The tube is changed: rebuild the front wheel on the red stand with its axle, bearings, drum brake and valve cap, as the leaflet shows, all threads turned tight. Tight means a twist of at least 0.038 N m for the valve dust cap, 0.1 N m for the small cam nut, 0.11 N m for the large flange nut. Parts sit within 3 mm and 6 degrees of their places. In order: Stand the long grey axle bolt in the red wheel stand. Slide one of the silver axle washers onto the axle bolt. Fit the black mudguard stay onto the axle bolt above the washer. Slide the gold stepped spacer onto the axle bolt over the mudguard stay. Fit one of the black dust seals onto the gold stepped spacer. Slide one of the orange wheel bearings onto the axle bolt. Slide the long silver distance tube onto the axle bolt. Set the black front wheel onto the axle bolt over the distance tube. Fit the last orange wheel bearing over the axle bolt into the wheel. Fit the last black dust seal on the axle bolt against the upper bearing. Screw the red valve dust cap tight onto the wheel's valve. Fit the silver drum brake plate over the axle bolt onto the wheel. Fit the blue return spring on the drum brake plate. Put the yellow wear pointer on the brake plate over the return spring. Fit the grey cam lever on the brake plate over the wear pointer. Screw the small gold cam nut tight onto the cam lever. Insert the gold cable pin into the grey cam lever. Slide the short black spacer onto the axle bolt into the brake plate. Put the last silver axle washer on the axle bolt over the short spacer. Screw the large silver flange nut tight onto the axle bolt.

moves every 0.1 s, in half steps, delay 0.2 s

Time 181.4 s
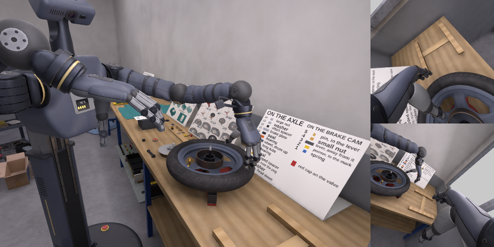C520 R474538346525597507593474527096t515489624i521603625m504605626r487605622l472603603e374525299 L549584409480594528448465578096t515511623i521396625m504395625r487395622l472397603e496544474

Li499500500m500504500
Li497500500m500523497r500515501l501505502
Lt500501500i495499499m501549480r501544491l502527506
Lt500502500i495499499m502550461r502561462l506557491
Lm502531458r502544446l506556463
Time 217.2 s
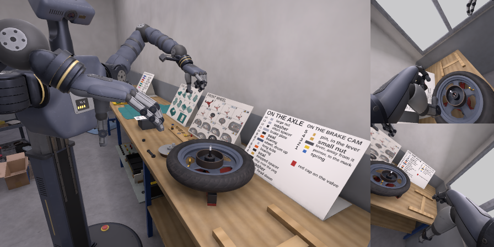C520 R474538346525597507593474527096t515489624i521603625m504605626r487605622l472603603e374525299 L512539460516596479443527578028t516483607i516424607m506457574r490460566l479461559e443476548

hold
hold
L500498502
L500496506498498500500
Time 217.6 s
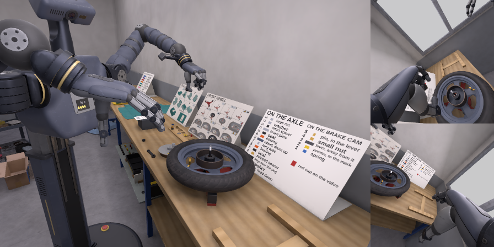C520 R474538346525597507593474527096t515489624i521603625m504605626r487605622l472603603e374525299 L512539460515597479443526578028t516483607i516424607m506457574r490460566l479461559e443476548

L502492514496498498500
L502488520494496496500
L502488526492496496500
L502486528490496496500
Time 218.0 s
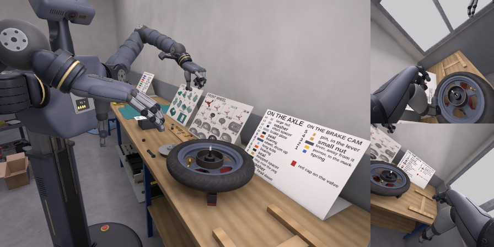C520 R474538346525597507593474527096t515489624i521603625m504605626r487605622l472603603e374525299 L513537463517596476442529576028t516483607i516424607m506457574r490460566l479461559e441478551

L502486528486496496500
L500488526484498496500
L496492522484500496500e484566538
L494492514484502496500e490572534
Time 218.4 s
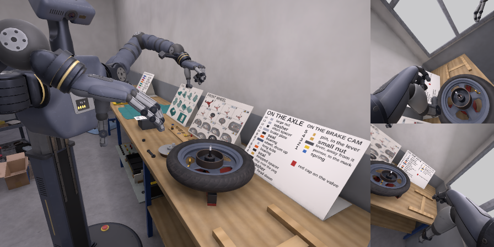C520 R474538346525597507593474527096t515489624i521603625m504605626r487605622l472603603e374525299 L513534468521592467441539571028t516483607i516424607m506457574r490460566l479461559e436489559

L492494502484504496500e498576530
L492496490484508496500e508578524
L490494478484512494500e520580516
L486494468484516494500e528576508
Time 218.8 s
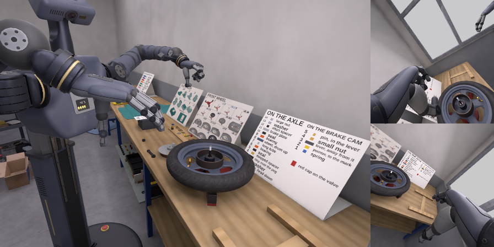C520 R474538346525597507593474527096t515489624i521603625m504605626r487605622l472603603e374525299 L511532468522586453446551567028t516483607i516424607m506457574r490460566l479461559e435505566

L482494458486518494500e536574502
L480492452490520494500e546566494
L478490446492522492500
L476488444494522490500
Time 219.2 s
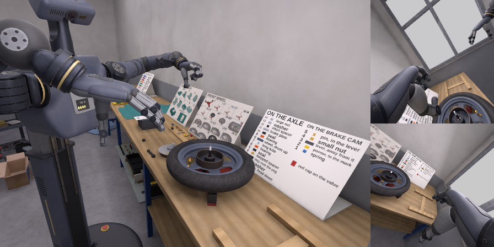C520 R474538346525597507593474527096t515489624i521603625m504605626r487605622l472603603e374525299 L508531460520580444456559568028t516483607i516424607m506457574r490460566l479461559e443521566

L474488444496522490500
L474488448498520492500
L474490454498518492500e544510478
L476490460500516492500e532492484
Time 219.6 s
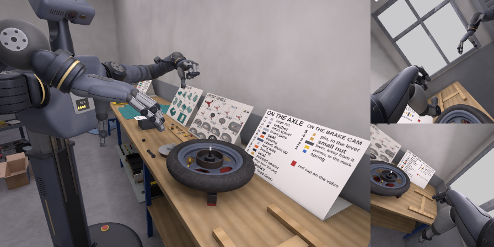C520 R474538346525597507593474527096t515489624i521603625m504605626r487605622l472603603e374525299 L502528446515577438474563573028t516483607i516424607m506457574r490460566l479461559e454531561

L480490466500514492500e530494482
L484494476500510494500e520500488
L490496486500506496500e514500490
hold
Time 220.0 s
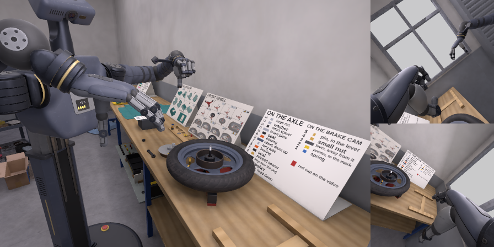C520 R474538346525597507593474527096t515489624i521603625m504605626r487605622l472603603e374525299 L498527440513577437483564575028t516483607i516424607m506457574r490460566l479461559e460530558

hold
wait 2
Lt500500502i500499503m500500502
Lt501505509i500492511m499499514
Lt501515515i503481516m498487534
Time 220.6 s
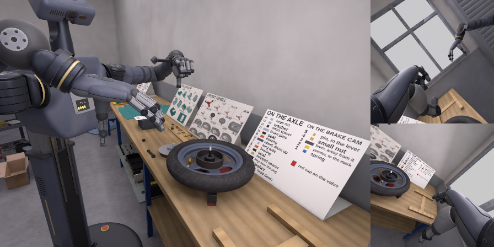C520 R474538346525597507593474527096t515489624i521603625m504605626r487605622l472603603e374526299 L497526439513577437485564575028t516483607i516424607m506457574r490460566l479461559e461530558

Lt499524514i503476512m499456546
Lt498523506i506485505m501446533
Lt500514500i505495501m502454513
Lt499506499i504497500m502476502
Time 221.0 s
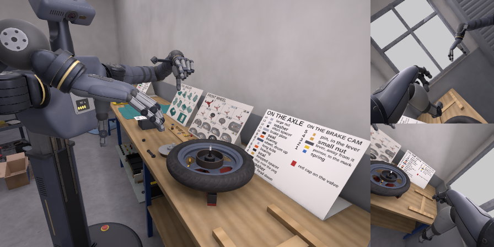C520 R474538346525597507593474527096t515489624i521603625m504605626r487605622l472603603e374526299 L497526439513577437485564575074t516503624i519399625m504429620r490460566l479461559e461530558

hold
Lm500497500
hold
L500502500
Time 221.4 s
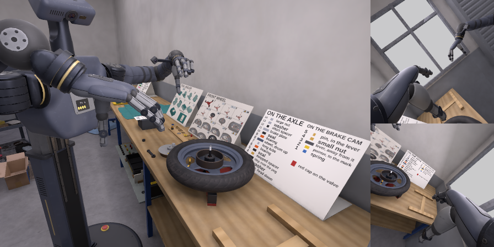C520 R474538346525597507593474527096t515489624i521603625m504605626r487605622l472603603e374526299 L497526439513577437485564575096t515512623i523395624m506394626r490460566l479461559e461530558

L502506502502500502500
L504512504504498504500
L508518504508496506500e502506500
L510528508510494508500e504512494
L516536512512490510500e502516496
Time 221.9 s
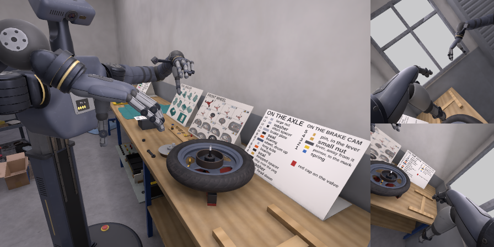C520 R474538346525597507593474527096t515489624i521603625m504605626r487605622l472603603e374525299 L498528440512578439483562576096t515513623i524395624m506394625r490460566l479461559e461531557

L520542516514488512500e502520496
L524548520516484516500e502522496
L528554524518480516500e500526498
L532558530518476518500e498528498
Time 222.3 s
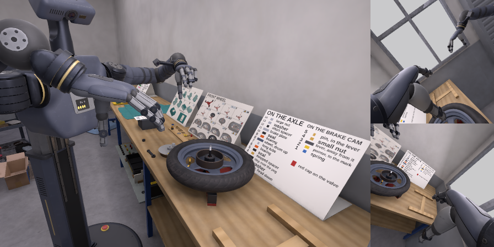C520 R474538346525597507593474527096t515489624i521603625m504605626r487605622l472603603e374525299 L502538443509586449469551580096t515513623i524395624m506394625r490460566l479461559e462535557

L534562538518470520500e494532498
L538566546520464520500e490532502
L542568556520460520500e488532500
L542568564518454520500e486534498
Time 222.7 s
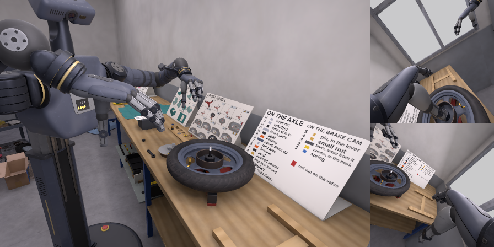C520 R474538346525597507593474527096t515489624i521603625m504605626r487605622l472603603e374525299 L509550451506592461449536578096t515513623i524395624m506394625r490460566l479461559e460542557

L542568572518450520500e482538500
L540566580518446518500e480534502
L536564586518444518500e476530506
L528562592516442516500e474530504
